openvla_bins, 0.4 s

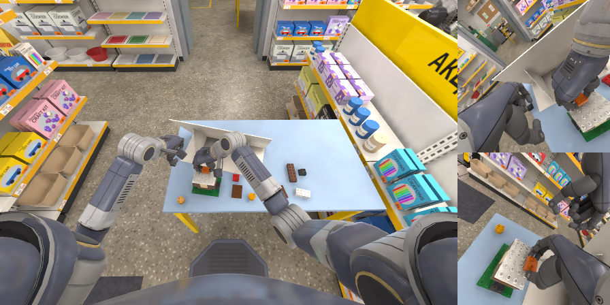R -100 73 719, 1 55 84, -98 -16 12, 25, tips 13 28 124, 24 67 125, 6 69 125, -10 43 56, -22 42 51. L -200 14 665, 0 55 83, -19 82 -54, 24, tips 17 -20 107, 17 -74 108, 6 -44 74, -9 -41 66, -21 -39 60. Base. Head 0 56. Camera 1512, 0 -56 -83

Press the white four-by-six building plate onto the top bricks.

127 125 124 127 127 128 28 128 128 128 128 128 128 128 128 128 128 128 128 128 128 128 128 128 128 128 128 128 63 128 128 128 128 128 128 128 128 128 128 128 128 128 128 128 128 128 128 128 128
